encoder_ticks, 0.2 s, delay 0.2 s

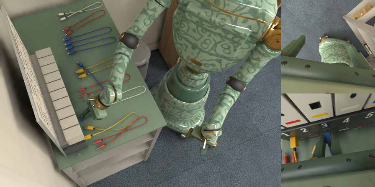R joints 42 18 -31 68 17 -84 85, 647 -327 889, 57 -42 -71, -58 -81 1, 15. L joints 17 -4 -3 90 42 -128 49, 431 198 789, 0 0 -100, 0 -100 0, 110. Torso joints 383. Base. Camera 934 40 2041, -42 -16 -89, -50 87 8
2526,2254,1696,2825,2246,1095,3012,15,2241,1999,2010,3073,2529,590,2609,110,383,0,0,2048

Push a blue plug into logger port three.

2556,2253,1689,2766,2243,1139,2991,0,2244,1999,2008,3067,2528,592,2609,110,383,0,0,2048
